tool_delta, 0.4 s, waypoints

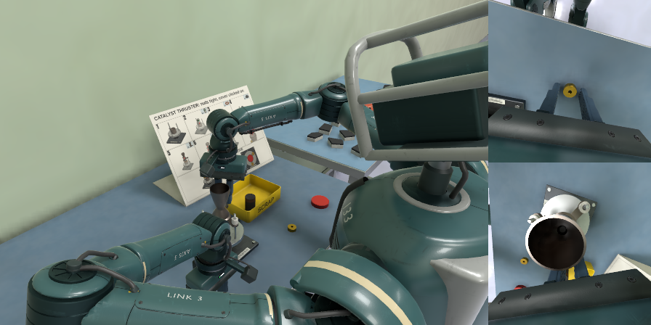R -51 540 745, 0 100 0, -99 0 17, 14. L -65 655 509, 0 100 0, -63 0 -78, 37. Base. Camera 672, 0 50 86, 100 0 0

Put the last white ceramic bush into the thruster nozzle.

R500500506500500500495 L500500502 B500500500
